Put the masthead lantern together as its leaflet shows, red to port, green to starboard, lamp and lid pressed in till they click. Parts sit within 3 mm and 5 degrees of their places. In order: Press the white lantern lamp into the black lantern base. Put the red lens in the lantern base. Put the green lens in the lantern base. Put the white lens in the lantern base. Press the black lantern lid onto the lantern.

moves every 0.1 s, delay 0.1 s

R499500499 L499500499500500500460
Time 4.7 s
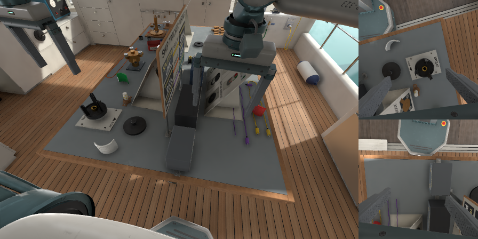C549 R526572325500600500405500531128e607519307 L400566363500600500405500531128e353503293

L495504494500501500460
L488511486500502500460
L481518478500504500460
L478523474500505500464
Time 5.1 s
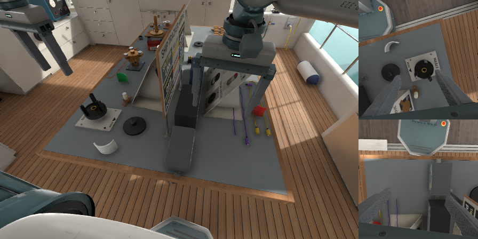C549 R526573325500600500405500531128e607519306 L398568361500600500405500532066e351506292

R499499499 L477525474500506500500e478538478
L477526475500507500500e485519472
L477534476500512501500e488507467
L476544476500518501500e491502467
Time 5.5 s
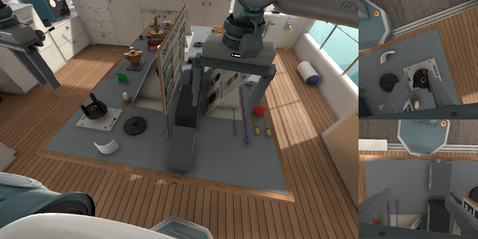C549 R526572325500600500405500531128e608519307 L391576354500600500408500539044e344519285

L485550489499525501500e492514486
L498549508499531500500e495530512
L511540524499531500500e498549535
L518528532500526500500e501566545
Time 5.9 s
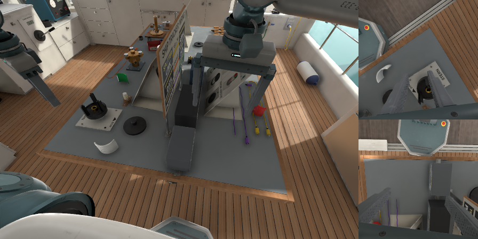C549 R526572325500600500405500531128e608519307 L387591352500600500422500563044e341522279

L521519532501521500500e507583551
L522514532501518500500e515594553
L524513535501519500500e527595558
L528512540500520501500e538581563
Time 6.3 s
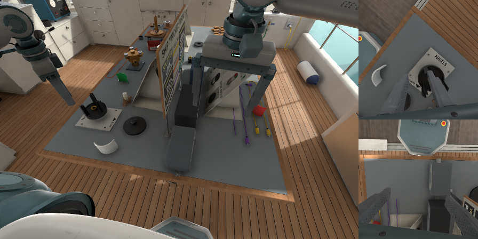C549 R526572325500600500405500531128e607519307 L394598362501600500440501580044e343546294

L533512546500522501500e543558562
L539512552500525501500e546536561
L542513557501528501500e545515557
L543514560501530501500e543499553
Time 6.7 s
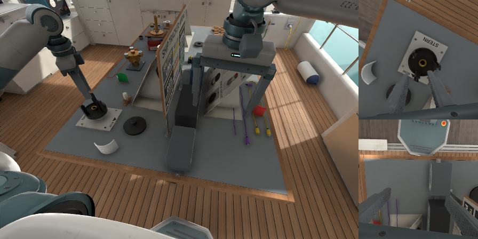C549 R526572325500600500405500531128e607519307 L405603377501600499463501593044e355569314

L543515561502530500500e541487549
L542516561502530500500e540481545
L538520556502527500500e538482539
L530528545502522500500e531489529
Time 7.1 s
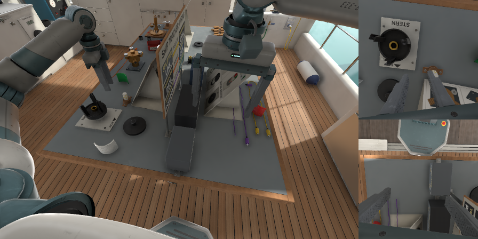C549 R526573325500600500405500531128e607519306 L419608397500600498496502600044e369568331

L520533532502515500500e522499518
L510533518
L503527508
hold
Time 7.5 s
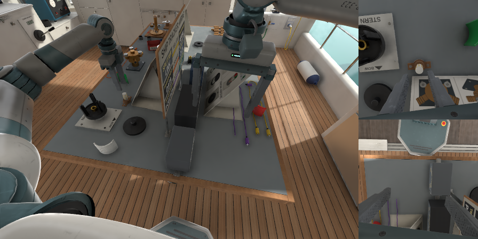C549 R526572324500600500405500531128e607519306 L426618407500600499513501599044e378566339

L499508500501501500500
L499502500
hold
hold
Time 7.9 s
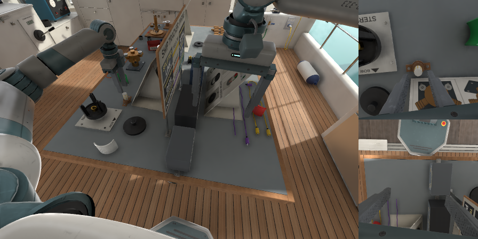C549 R526572324500600500405500531128e607519306 L426621408500600500514500599044e379567339

hold
hold
L499499499
L498499498
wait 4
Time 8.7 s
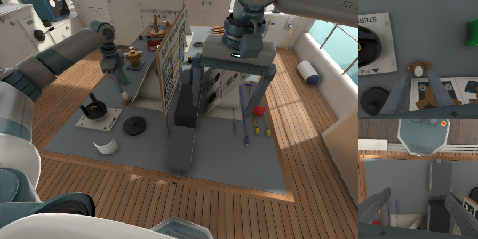C549 R526572324500600500405500531128e607519306 L426621408500600500514500599044e378567339

L500510500
L500520500
L500529500
L500531499
L500528499
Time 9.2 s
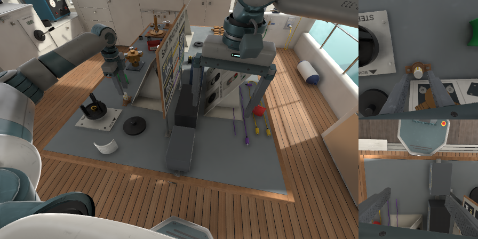C549 R526572324500600500405500531128e607519306 L426626408500600500514500599044e378569338

L499523499
L499515500
hold
hold
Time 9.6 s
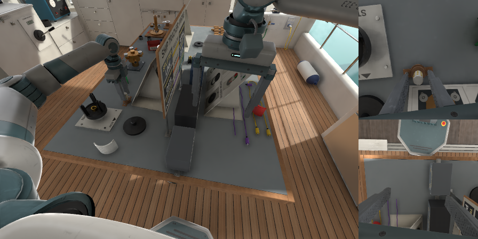C549 R526572324500600500405500531128e607519306 L426634408500600500514500599044e379572338

hold
hold
L499500499500500500460
L499499499500500500460
L499499499500500500470
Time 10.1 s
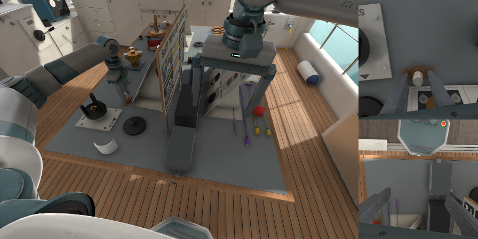C549 R526572324500600500405500531128e607519306 L426635408500600500514500599030e379573337

hold
hold
L500500499
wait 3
L499488499
L499475499
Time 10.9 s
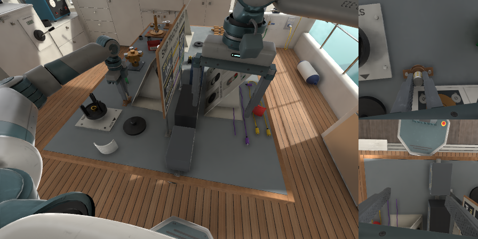C549 R526572324500600500405500531128e607519306 L426635408500600500514500599021e379573337

L499456499
L498444497
L490436489
L480435477e480473489
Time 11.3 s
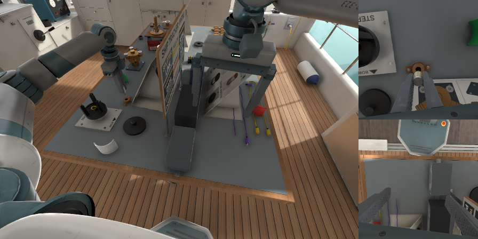C549 R526572324500600500405500531128e607519306 L426621407500600500514500599021e378569338

L466442462e465472475
L456451452
L451461445499499500500
L451469445
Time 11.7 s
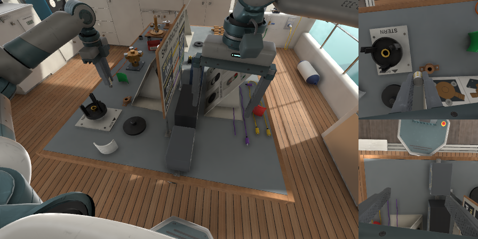C549 R526572324500600500405500531128e607519306 L415602396500600501514499599021e369560332

L456478449
L462489457
L474506470
L484522481
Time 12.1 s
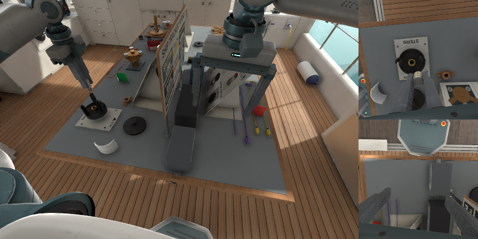C549 R526572325500600500405500531128e607519307 L401596381500600501513499599021e355554317

L493533491
L497537496
L499534498
L499527499
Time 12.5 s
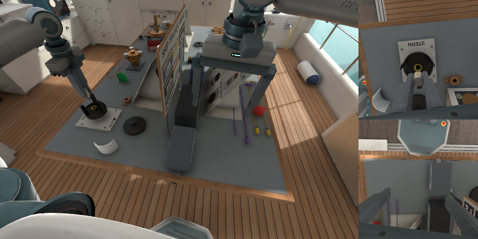C549 R526572325500600500405500531128e607519307 L399606378500600500513500599021e351554310

L499517499
hold
hold
hold
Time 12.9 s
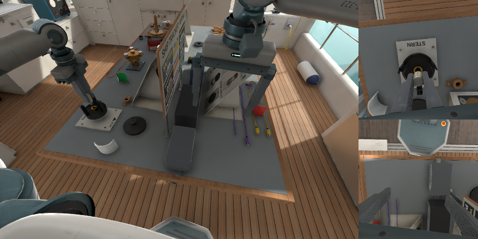C549 R526572325500600500405500531128e607519307 L399612378500600500513500599021e350556309

hold
L500506499
L500512499
L500516498
L500517499
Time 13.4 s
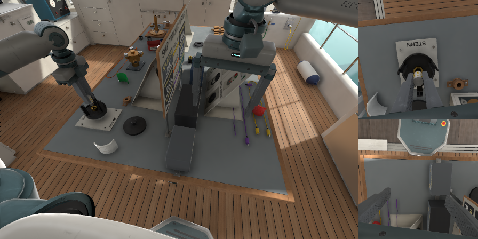C549 R526572325500600500405500531128e607519307 L399614377500600500513500599021e350556309

L499516499
L499514499
L500512499
L500512499
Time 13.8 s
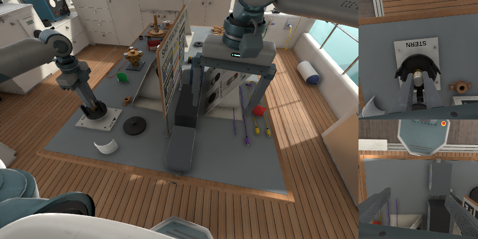C549 R526572325500600500405500531128e607519306 L399619377500600500513500599021e350557309

L500511499
L500510499
hold
hold
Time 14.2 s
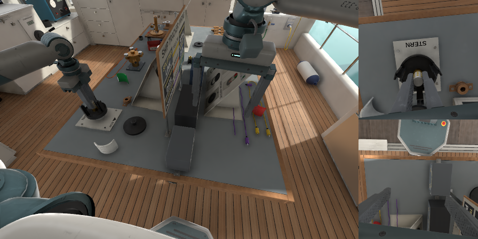C549 R526572325500600500405500531128e607519307 L398621378500600500513500599021e350557309

hold
L500505498
L500501498
L500499498
L500497499
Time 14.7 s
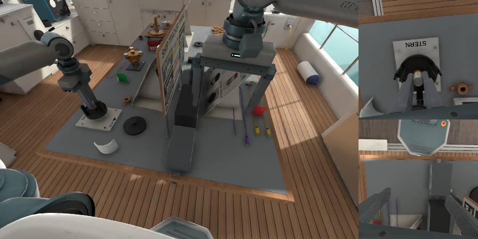C549 R526572325500600500405500531128e607519307 L399621378500600500513500599021e350557309

hold
L500496499
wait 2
R506499504501506500460 L500498499500500500510
R514498510501513501460 L500499499500500500508
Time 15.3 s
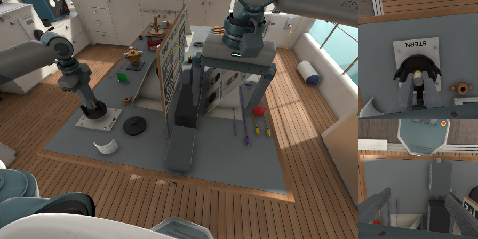C549 R526572325500600500405500531128e607519306 L399621377500600500513500599021e350557308

R524498519502523501460
R531498527503530502460 L500501499
R537497533503536503460
R540497535503540503475 L500499499
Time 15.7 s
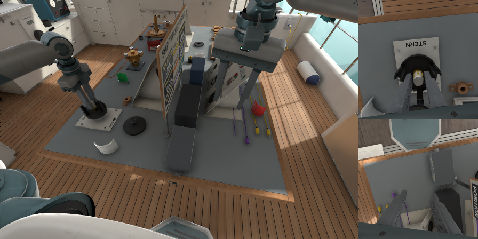C549 R533572331499600502416498554043e612519304 L399621377500600500513500599029e350557308

R542496536503541504500 L500487499
R543496537503542504500e523499482 L499474499
R543496537503542504500e522499482 L499462499
R543496537503542505500e519500484 L498458496
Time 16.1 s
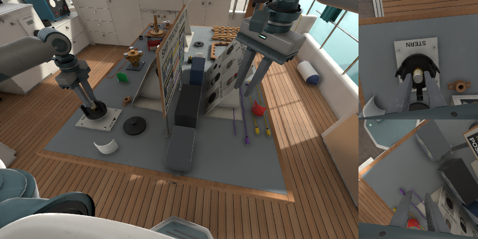C549 R547571344496600506449493586029e620520298 L399616377500600500513500599029e350557308

R542496537502541505500e516501486 L495460486
R542496538502541506500 L491465473
R542496537502541506500 L487473460
R542497537502542507500 L484479454500501499500
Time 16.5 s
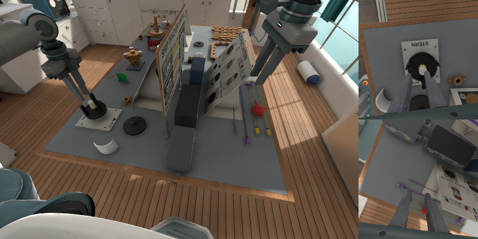C549 R561570356493599510495490599029e626519293 L397603372500600500513500599029e348553307

R542501537502541507500 L485485457
R542506537501541507500 L489490466
R541514537501540507500 L494495480
R540523536500539508500
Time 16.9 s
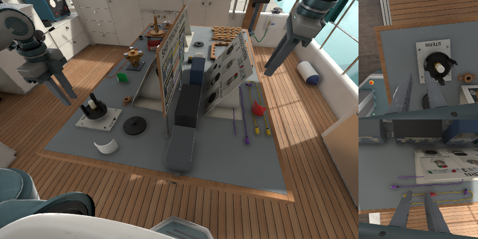C549 R575570369491598515541490591029e629521291 L393598360500600501514499599029e342547294

R537534534501536508500
R534544530501533507500 L499500498
R529556525501528506500e507528501
R523565521500523505500
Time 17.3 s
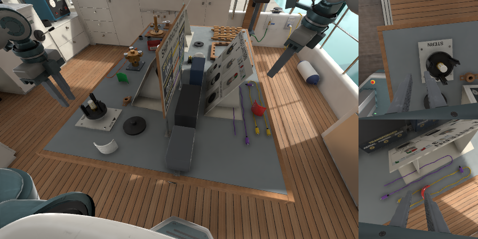C549 R587581379489598519574496567029e631528291 L392598359500600500514500599029e341546292

R517570515500517504500
R512572511501512503500
R507566506501508502500
R503557503
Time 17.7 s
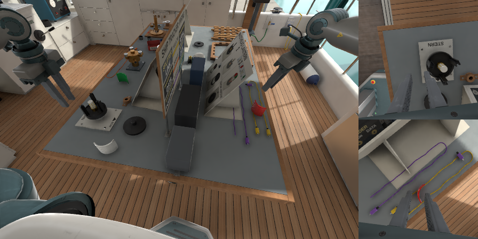C549 R593604385488597520586500551029e632539292 L392598358500600500514500599029e341546292

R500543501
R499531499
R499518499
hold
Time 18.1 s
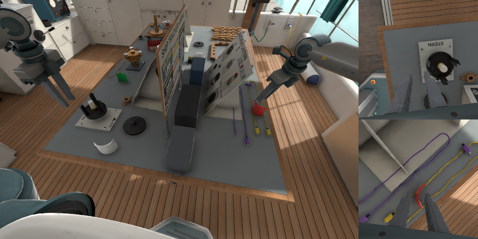C549 R594619385488597521587500549029e633548292 L392598358500600500514500599029e341546292

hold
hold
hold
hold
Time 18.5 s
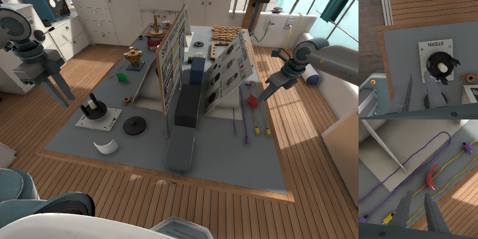C549 R594620385488597521587500549029e633549292 L392598358500600500514500599029e341546292

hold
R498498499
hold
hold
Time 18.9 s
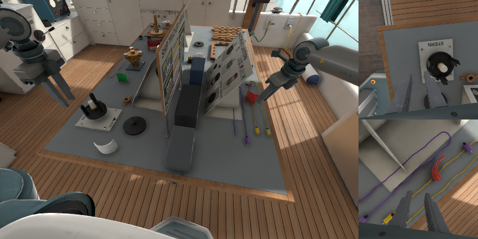C549 R594620385488597521587500549029e633549292 L392598358500600500514500599029e341546292

hold
hold
R498499509
R497499520
R496499536500499499500
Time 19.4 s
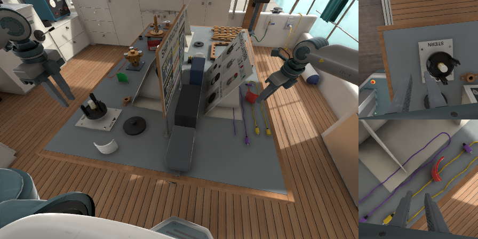C549 R594620387488597521587500549029e632549292 L392598358500600500514500599029e341546292

R496499546
R496499548500498499500
R497499544
R498499535
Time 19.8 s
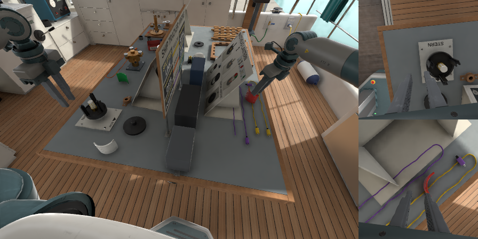C549 R593620400488597520586501550029e621550302 L392598358500600500514500599029e341546292

R498499526
R499499515
hold
hold
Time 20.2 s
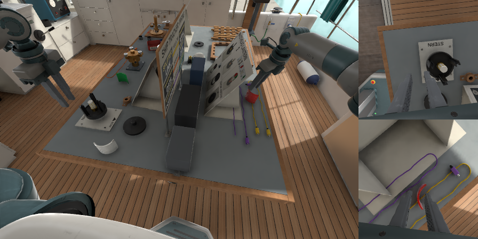C549 R592620409488597520586500551029e609551310 L392598358500600500514500599029e342546292

hold
hold
R500509500
R500519500
R500528500500499500500
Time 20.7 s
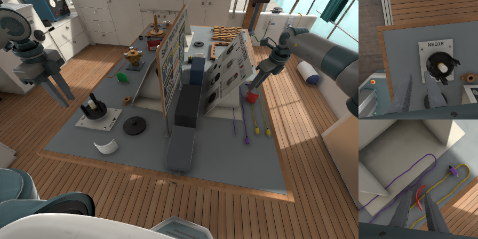C549 R593621409488597521586500551029e609551311 L392598358500600500514500599029e341546292

R500530500
R500527499
R499522499
R499514499
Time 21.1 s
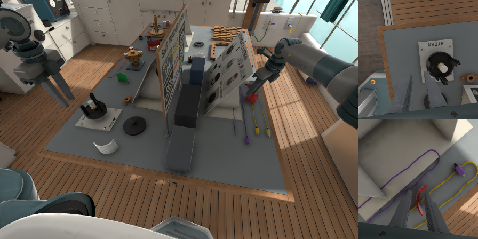C549 R593631409488597520586500551029e607557311 L392598358500600500514500599029e341546292

hold
hold
hold
hold
R500499499500500500471
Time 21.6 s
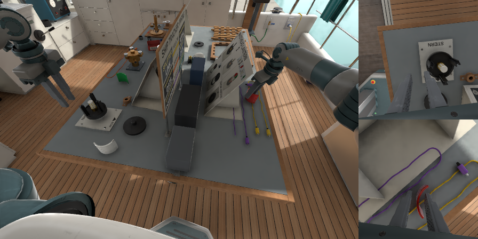C549 R592633409488597521586500551029e607559311 L392598358500600500514500599029e341546292

hold
hold
hold
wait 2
R499487499
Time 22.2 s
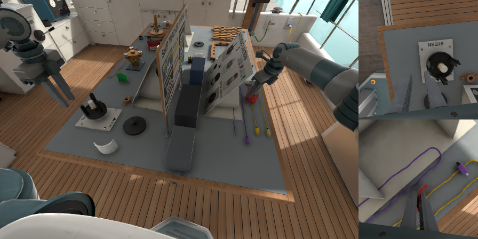C549 R593633409488597520586500551006e607559311 L392598358500600500514500599029e341546292

R499473499
R499451497
R497436493
R494425485
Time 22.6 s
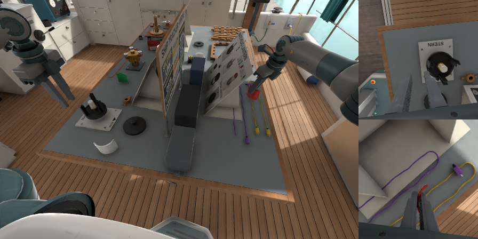C549 R592624409488597521586500551006e608555311 L392598358500600500514500599029e341546292

R490422476500500500500
R488422468
R486423463e526455477
R485424460e522454477
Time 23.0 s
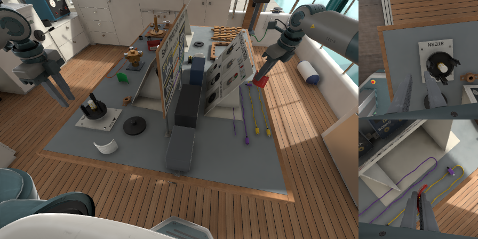C549 R590599402488597522586499551006e616541306 L392598358500600500514500599029e341546292

R484425458
R484425458
R483425458
R481425459
